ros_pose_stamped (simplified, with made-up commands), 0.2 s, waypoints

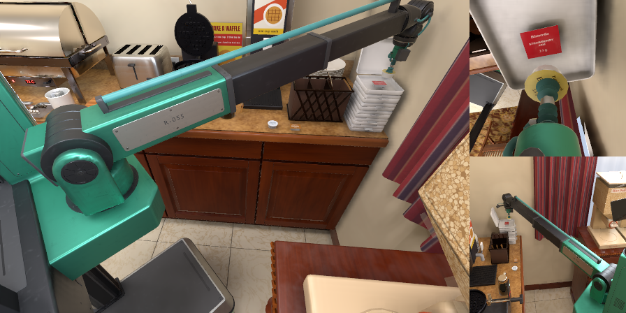R 1056 -204 1118, 0 0 -100, 73 -68 0, 0. Camera 65 -479 1474, 47 56 -68, 77 -64 0
pose: {position: {x: 1.0564, y: -0.2041, z: 1.1184}, orientation: {x: 0.918, y: 0.397, z: 0.002, w: 0.001}}
gripper: {position: 0.0000}

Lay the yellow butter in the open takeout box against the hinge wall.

pose: {position: {x: 1.0685, y: -0.1922, z: 1.1153}, orientation: {x: 0.918, y: 0.397, z: 0.002, w: 0.001}}
